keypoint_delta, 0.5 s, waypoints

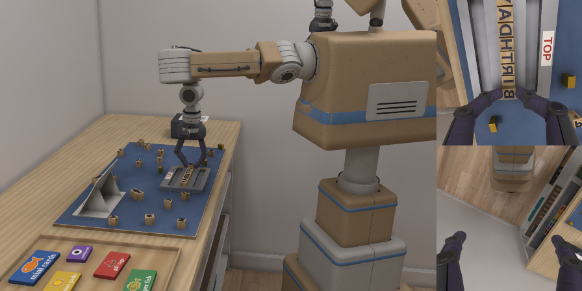R 367 278 1664, 0 100 0, -95 0 -30, 126, tips 0 -74 146, 0 74 147. L -75 583 1400, -1 100 0, -99 -1 14, 15, tips 0 16 146, 0 -16 146. Base. Camera 629, 1 35 94, 100 -2 0

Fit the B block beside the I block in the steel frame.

R500500500500500500500500500 L499504493514499497485499502t500492497i500512496 B500500500
